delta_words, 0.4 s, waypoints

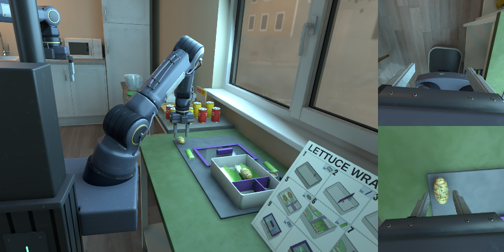R -17 481 1140, 0 100 0, 95 0 32, 49. L -518 187 968, 0 100 0, 98 0 18, 110. Base. Camera 530, 2 35 94, 100 -5 0

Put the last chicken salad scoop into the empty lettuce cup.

R down 14 tipaway 0 L right 0 tipaway 0
